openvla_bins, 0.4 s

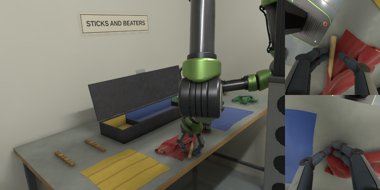R 345 175 1194, 8 97 23, -51 24 -83, 3, tips 0 -12 145, 12 9 147, -12 9 146. L 205 238 972, 2 96 29, -95 -7 30, 24, tips 0 21 145, 12 -20 147, -12 -20 147. Base. Camera 1295, -8 -97 -24

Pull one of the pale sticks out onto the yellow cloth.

128 128 128 128 128 128 8 128 128 128 128 128 128 128 128 128 128 128 128 128 128 128 25 128 122 128 128 133 128 128 134 128 128 128 128
